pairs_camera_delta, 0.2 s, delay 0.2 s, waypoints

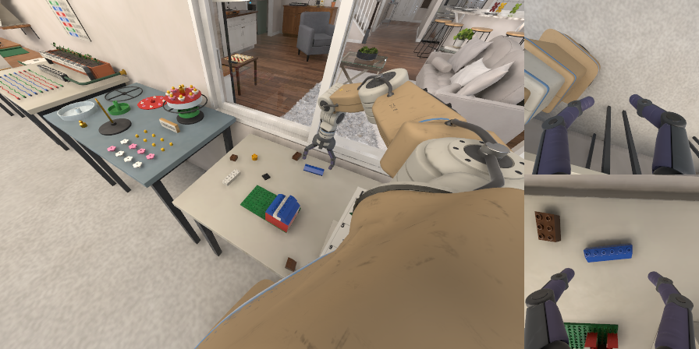R 256 -59 809, -1 68 74, 84 40 -36, 109, tips 0 -63 146, 0 63 147. L -427 428 302, 0 67 74, -100 -6 6, 51, tips 0 34 146, 0 -33 146. Base. Head -42 48. Camera 644, 0 -67 -75

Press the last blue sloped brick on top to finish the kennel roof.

R: position x=+4 y=-5 z=+17 rotation rx=+0.7 ry=-4.0 rz=-5.0 index index_x=+0 index_y=+0 index_z=+0 | L: position x=-1 y=+1 z=+0 rotation rx=+0.6 ry=-0.6 rz=-0.4 grip=-1 thumb thumb_x=+0 thumb_y=-1 thumb_z=-1 index index_x=+0 index_y=+0 index_z=+0 | base forward=+0 left=+0 turn_left=+0.0 | head pan=+0.3 tilt=+0.0
